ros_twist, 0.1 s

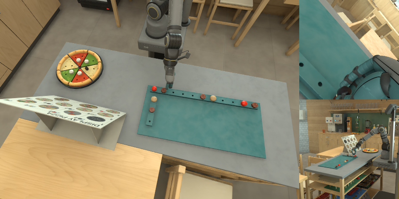R 471 157 73, 0 1 -100, 100 8 0, 11, tips 12 26 105, 18 50 106, 3 50 105. Base. Camera 880 164 763, -40 -11 -91, -24 97 -1

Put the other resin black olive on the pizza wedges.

twist: {linear: {x: -0.007, y: -0.242, z: 0.002}, angular: {x: 0.00, y: -0.02, z: -0.21}}
gripper: {position: 0.000}
thumb: {thumb_x: 0.000, thumb_y: 0.000, thumb_z: 0.000}
index: {index_x: 0.000, index_y: 0.000, index_z: 0.000}
middle: {middle_x: 0.000, middle_y: 0.000, middle_z: 0.000}
cmd_vel: {linear: {x: 0.000, y: 0.000}, angular: {z: 0.00}}
